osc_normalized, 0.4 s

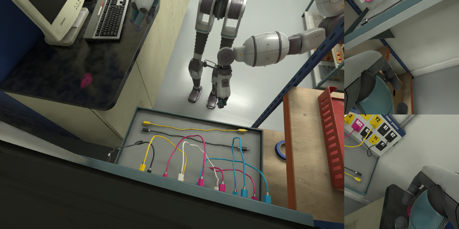R 518 -170 1134, 4 -31 -95, 99 -10 7, 16, tips 24 33 133, 25 84 136, 9 55 93. L 459 174 705, 1 -1 -100, -88 -48 0, 16, tips 24 -32 134, 25 -83 136, 8 -54 93. Base. Camera 1010 198 1539, -40 -25 -88, -40 91 -7

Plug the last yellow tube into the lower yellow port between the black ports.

[0.089, -0.054, -0.364, 0.158, 0.002, -0.133, 0.72, 0.000, 0.000, 0.000, 0.000, 0.000, 0.000, 0.000, 0.000, 0.000, 0.258, -0.266, 0.278, -0.214, -0.094, -0.049, 0.86, 0.000, -0.019, 0.000, 0.008, 0.026, 0.000, 0.000, 0.000, 0.000, 0.000, 0.000, 0.000]
